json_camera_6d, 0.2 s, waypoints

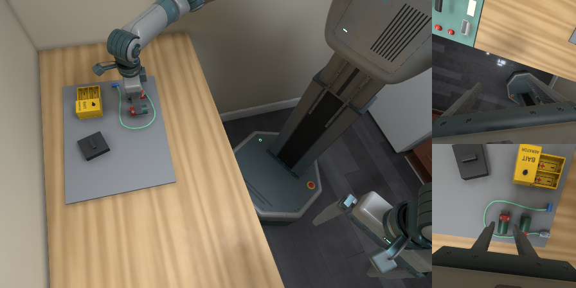R -275 -142 968, -11 47 88, -25 -87 43, 52. L 270 208 574, -11 47 88, -70 -67 27, 128. Base. Camera 1739, 11 -47 -88
{"right": {"position": [-0.275, -0.142, 0.968], "rotation": [-0.961, 0.174, -0.216, -0.254, -0.866, 0.431], "gripper": 0.052}, "left": {"position": [0.270, 0.208, 0.574], "rotation": [-0.709, 0.583, -0.397, -0.697, -0.666, 0.266], "gripper": 0.128}, "base": [0.000, 0.000, 0.000]}

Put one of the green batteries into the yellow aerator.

{"right": {"position": [-0.275, -0.138, 0.974], "rotation": [-0.961, 0.175, -0.216, -0.254, -0.866, 0.431], "gripper": 0.052}, "left": {"position": [0.270, 0.208, 0.574], "rotation": [-0.709, 0.583, -0.397, -0.697, -0.666, 0.266], "gripper": 0.128}, "base": [0.000, 0.000, 0.000]}
